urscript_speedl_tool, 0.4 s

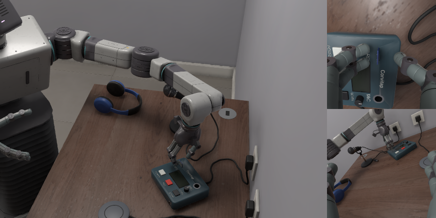R -397 851 956, 98 7 16, 12 41 -91, 126, tips 0 -75 146, 12 74 147, -12 74 147. L 90 1015 1036, -12 99 7, 89 7 45, 35, tips 0 27 146, 12 -25 147, -12 -25 146. Camera 1088, 2 61 79, 100 -3 0

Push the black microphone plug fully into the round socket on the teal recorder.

speedl(in_tool([0.000, -0.002, -0.001, 0.00, 0.00, 0.00]), a=5) # right
rq_move(0) # right
set_thumb([0.000, 0.000, 0.000]) # right
set_index([0.000, 0.000, 0.000]) # right
set_middle([0.000, 0.000, 0.000]) # right
speedl(in_tool([0.081, -0.014, -0.084, -0.05, -0.12, 0.87]), a=5) # left
rq_move(184) # left
set_thumb([0.000, -0.001, -0.002]) # left
set_index([0.000, 0.000, 0.000]) # left
set_middle([0.000, 0.000, 0.000]) # left
